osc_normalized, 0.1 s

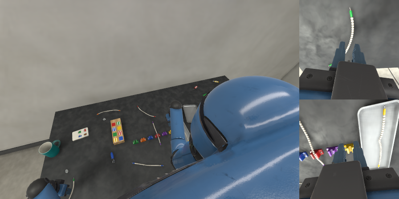R 368 -454 75, 0 0 -100, -35 -94 1, 20. L 405 307 59, 0 0 -100, -58 -82 0, 20. Base. Camera 92 -45 927, 51 -38 -77, -59 -81 0

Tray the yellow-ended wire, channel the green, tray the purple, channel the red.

[0.073, 0.127, 0.003, 0.000, 0.000, 0.000, 0.55, 0.000, 0.000, 0.000, 0.000, 0.000, 0.000, 0.57, 0.000, 0.000, 0.000]
